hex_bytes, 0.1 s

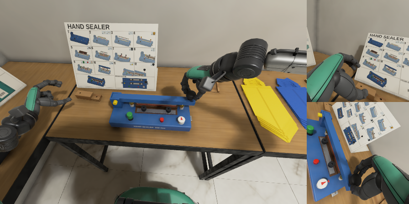R 135 358 319, 4 100 2, -58 1 81, 28, tips 15 24 124, 23 67 125, 6 67 125, -10 43 56, -22 42 51. L -367 379 351, 46 52 72, 58 43 -69, 60, tips 15 -9 124, 23 -84 125, 6 -84 125, -10 -40 66, -21 -39 59. Base. Head 4 43. Camera 496, -1 79 62, 100 1 0

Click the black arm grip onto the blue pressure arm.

80280181E800800800DE27FA8487E88007D67F58007D67EA8008008008008008008008008008008008005EB800800800800800800800800800800800800800800800800800800800800
